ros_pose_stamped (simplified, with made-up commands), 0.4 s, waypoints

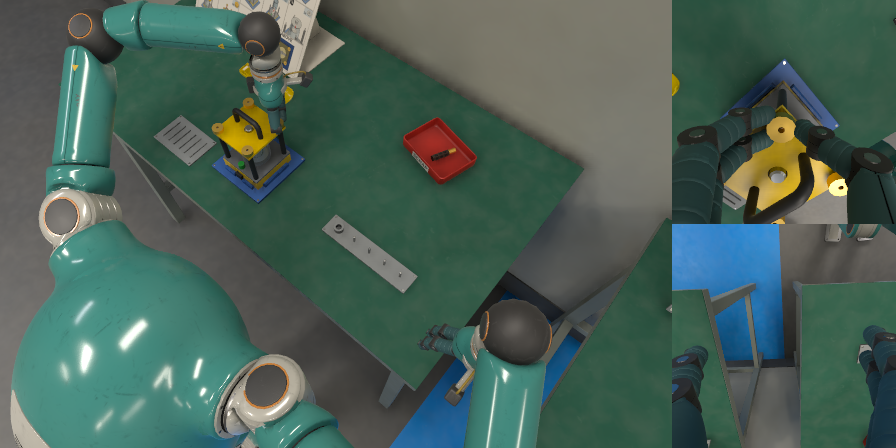R 322 -427 203, 1 1 -100, 0 100 1, 126, tips 0 -75 146, 12 74 147, -12 74 147. L 509 162 152, 0 0 -100, -71 -71 0, 14, tips 0 16 145, 12 -15 146, -12 -16 146. Base. Camera 98 -376 968, 33 31 -89, 65 -76 -2
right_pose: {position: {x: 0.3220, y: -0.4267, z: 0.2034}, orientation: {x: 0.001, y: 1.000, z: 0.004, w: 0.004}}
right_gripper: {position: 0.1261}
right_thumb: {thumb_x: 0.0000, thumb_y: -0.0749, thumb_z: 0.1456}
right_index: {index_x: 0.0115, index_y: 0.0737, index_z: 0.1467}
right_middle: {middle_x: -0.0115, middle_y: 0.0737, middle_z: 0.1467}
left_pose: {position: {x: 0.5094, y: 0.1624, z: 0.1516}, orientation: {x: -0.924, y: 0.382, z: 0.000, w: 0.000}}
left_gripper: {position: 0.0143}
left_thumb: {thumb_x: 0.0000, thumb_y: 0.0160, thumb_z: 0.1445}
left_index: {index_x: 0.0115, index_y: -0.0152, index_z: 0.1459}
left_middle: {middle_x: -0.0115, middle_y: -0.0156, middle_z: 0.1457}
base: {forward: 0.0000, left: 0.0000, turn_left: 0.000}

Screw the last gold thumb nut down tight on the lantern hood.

right_pose: {position: {x: 0.3220, y: -0.4268, z: 0.2034}, orientation: {x: 0.001, y: 1.000, z: 0.004, w: 0.004}}
right_index: {index_x: 0.0115, index_y: 0.0736, index_z: 0.1468}
left_pose: {position: {x: 0.5088, y: 0.1632, z: 0.1525}, orientation: {x: -0.739, y: 0.673, z: -0.001, w: 0.000}}
left_gripper: {position: 0.0000}
left_thumb: {thumb_x: 0.0000, thumb_y: 0.0049, thumb_z: 0.1405}
left_index: {index_x: 0.0115, index_y: -0.0072, index_z: 0.1429}
left_middle: {middle_x: -0.0115, middle_y: -0.0075, middle_z: 0.1427}
